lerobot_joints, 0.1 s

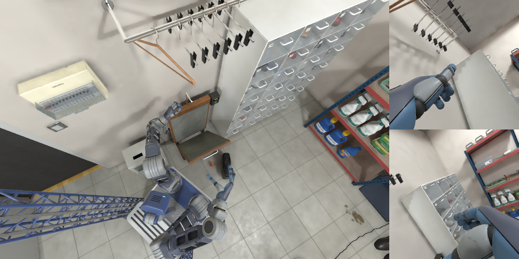R joints 10 -47 -12 103 47 60 37, 368 -100 1249, 50 85 -16, 87 -50 4, 81, tips 13 -10 103, 18 89 104, 3 90 105, -11 90 102. L joints 2 -2 -52 127 -65 -82 72, 577 315 1032, 84 -45 -30, -43 -21 -88, 0, tips 54 -80 67, 19 -68 88, 4 -70 93, -11 -66 89. Torso joints 245. Camera 215 -95 2008, 29 25 -92, 63 -78 -1
{"right_j1.pos": 10.3, "right_j2.pos": -47.5, "right_j3.pos": -12.4, "right_j4.pos": 102.7, "right_j5.pos": 47.1, "right_j6.pos": 59.9, "right_j7.pos": 37.5, "right_grip.pos": 100, "right_thumb_x.pos": 12.5, "right_thumb_y.pos": -10.3, "right_thumb_z.pos": 103.3, "right_index_x.pos": 17.8, "right_index_y.pos": 89.0, "right_index_z.pos": 104.3, "right_middle_x.pos": 3.3, "right_middle_y.pos": 89.6, "right_middle_z.pos": 105.3, "right_ring_x.pos": -10.6, "right_ring_y.pos": 89.9, "right_ring_z.pos": 102.2, "left_j1.pos": 2.0, "left_j2.pos": -2.2, "left_j3.pos": -51.8, "left_j4.pos": 126.8, "left_j5.pos": -64.7, "left_j6.pos": -82.1, "left_j7.pos": 72.0, "left_grip.pos": 0, "left_thumb_x.pos": 54.2, "left_thumb_y.pos": -80.1, "left_thumb_z.pos": 66.8, "left_index_x.pos": 19.3, "left_index_y.pos": -67.5, "left_index_z.pos": 87.9, "left_middle_x.pos": 4.1, "left_middle_y.pos": -70.5, "left_middle_z.pos": 93.1, "left_ring_x.pos": -11.3, "left_ring_y.pos": -65.6, "left_ring_z.pos": 89.1, "t1.pos": 245.2}

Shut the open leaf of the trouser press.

{"right_j1.pos": 10.2, "right_j2.pos": -47.5, "right_j3.pos": -12.5, "right_j4.pos": 102.8, "right_j5.pos": 47.1, "right_j6.pos": 59.8, "right_j7.pos": 37.5, "right_grip.pos": 100, "right_thumb_x.pos": 12.5, "right_thumb_y.pos": -10.3, "right_thumb_z.pos": 103.3, "right_index_x.pos": 17.8, "right_index_y.pos": 89.0, "right_index_z.pos": 104.3, "right_middle_x.pos": 3.3, "right_middle_y.pos": 89.6, "right_middle_z.pos": 105.3, "right_ring_x.pos": -10.6, "right_ring_y.pos": 89.9, "right_ring_z.pos": 102.2, "left_j1.pos": -1.9, "left_j2.pos": -1.4, "left_j3.pos": -46.9, "left_j4.pos": 131.0, "left_j5.pos": -56.8, "left_j6.pos": -76.5, "left_j7.pos": 61.5, "left_grip.pos": 0, "left_thumb_x.pos": 54.2, "left_thumb_y.pos": -80.2, "left_thumb_z.pos": 66.8, "left_index_x.pos": 19.0, "left_index_y.pos": -68.0, "left_index_z.pos": 88.1, "left_middle_x.pos": 4.1, "left_middle_y.pos": -70.0, "left_middle_z.pos": 92.7, "left_ring_x.pos": -11.5, "left_ring_y.pos": -66.3, "left_ring_z.pos": 88.6, "t1.pos": 245.2}
